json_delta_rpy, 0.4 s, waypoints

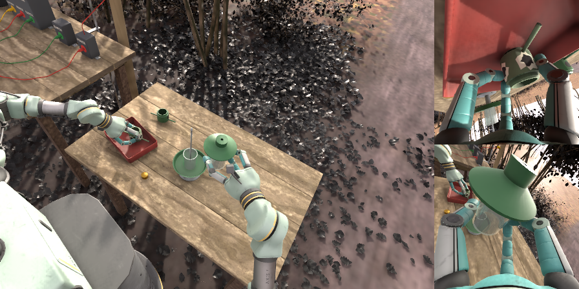R 559 -115 1071, 43 88 -22, 90 -44 0, 38, tips 0 -62 151, 8 6 142, -7 6 141. L 507 342 760, 52 -30 -80, 48 88 -1, 42, tips 0 62 152, 9 -8 141, -10 -8 141. Base. Camera 203 -333 1661, 49 36 -79, 70 -71 11

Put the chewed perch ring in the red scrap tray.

{"right": {"position": {"x": -0.2, "y": -0.4, "z": 0.2}, "rotation": {"roll": 0.1, "pitch": 0.0, "yaw": 0.0}, "grip": 0.16, "thumb": {"thumb_x": 0.0, "thumb_y": 10.0, "thumb_z": 1.0}, "index": {"index_x": -2.8, "index_y": -5.2, "index_z": -2.7}, "middle": {"middle_x": 3.1, "middle_y": -5.1, "middle_z": -2.9}}, "left": {"position": {"x": 0.0, "y": 0.0, "z": -1.1}, "grip": 0.36, "thumb": {"thumb_x": 0.0, "thumb_y": 9.0, "thumb_z": -2.0}, "index": {"index_x": 2.9, "index_y": -1.0, "index_z": 0.0}, "middle": {"middle_x": -2.1, "middle_y": -1.0, "middle_z": 0.0}}, "base": {"forward": 0.0, "left": -0.1, "turn_left": 0.0}}
